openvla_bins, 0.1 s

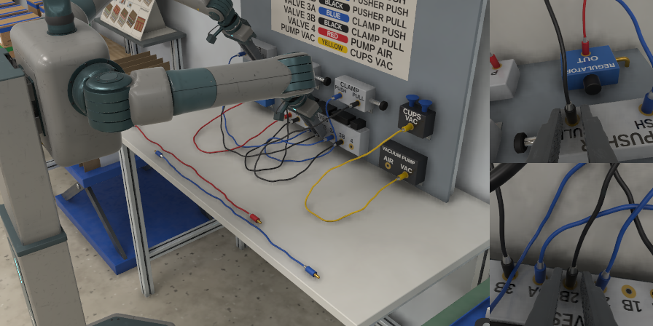R 240 -104 1936, 48 53 70, -60 -39 70, 25. L 45 -363 2080, 49 52 70, -60 -39 70, 25. Base. Camera 979, -3 -86 -51

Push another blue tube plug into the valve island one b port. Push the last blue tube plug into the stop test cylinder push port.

119 122 116 129 128 128 60 121 126 118 128 128 128 50 128 128 128
